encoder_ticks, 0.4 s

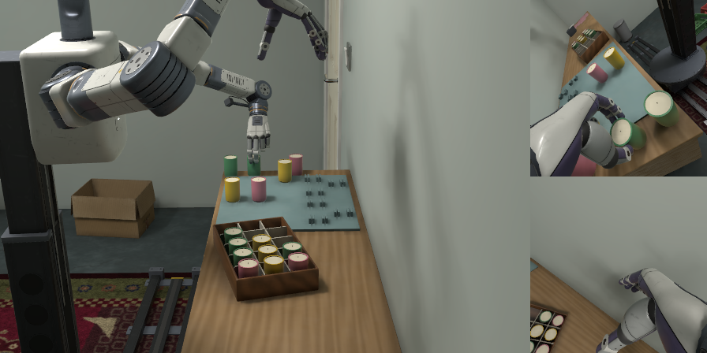R joints 112 52 -67 102 -97 103 -132, 519 -247 549, 0 0 -100, 100 0 0, 96, tips 15 -12 123, 21 106 124, 4 106 125, -13 107 122, -28 104 102. L joints 65 60 -93 36 134 -88 -129, 468 558 66, 0 0 -100, 9 100 0, 42, tips 15 -17 124, 24 -74 126, 7 -74 126, -10 -40 66, -21 -39 59. Torso joints 785. Base. Camera 393 -1598 786, 5 94 -34, 100 -6 -2
3317,2637,1289,3213,943,3216,545,96,15,-12,123,21,106,124,4,106,125,-13,107,122,-28,104,102,2790,2733,993,2454,3574,1044,575,42,15,-17,124,24,-74,126,7,-74,126,-10,-40,66,-21,-39,59,785,0,0,2048

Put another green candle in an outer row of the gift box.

3317,2637,1289,3214,943,3216,545,96,15,-12,123,21,106,124,4,106,125,-13,107,122,-28,104,102,2800,2747,995,2475,3567,1043,587,26,16,-29,122,23,-69,125,7,-69,124,-10,-40,63,-21,-39,56,785,0,0,2048
